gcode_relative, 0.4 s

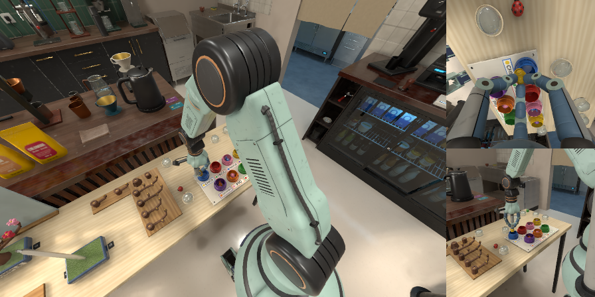R 419 52 103, -1 0 -100, 78 -62 0, 11, tips 0 -14 146, 12 7 146, -11 6 146. Base. Camera 35 169 754, 52 -34 -78, -54 -84 0

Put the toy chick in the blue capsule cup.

G91 G1 X6.9 Y-10.3 Z-4.3 A0.0 B-0.2 C-6.8 S7.7
